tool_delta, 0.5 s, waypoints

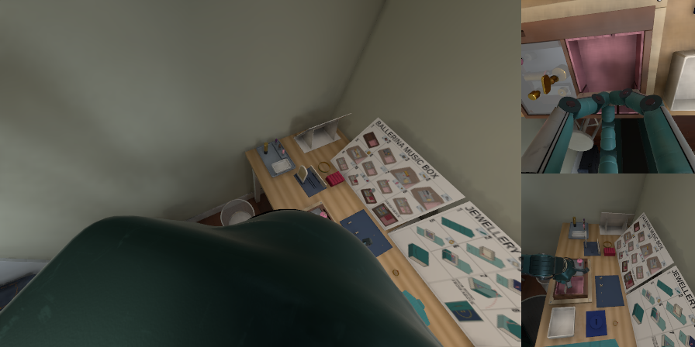R 274 749 59, -6 100 6, -19 5 -98, 1, tips 0 -4 151, 8 4 150, -11 6 151. Base. Camera 1607, 0 88 48, 100 0 0

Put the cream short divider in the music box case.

R500501505496502500499t500511494i489493493m513491493 B500500500
